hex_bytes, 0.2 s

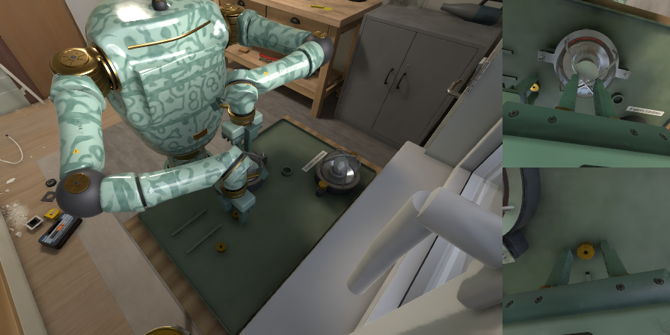R -42 627 375, 0 100 0, 70 0 -72, 45. L -23 525 529, 0 100 0, 72 0 69, 24. Base. Camera 649, 0 75 66, 100 0 0

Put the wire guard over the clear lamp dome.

7FD7FE80680080080097B7FD7FE807800800800DF5800800800
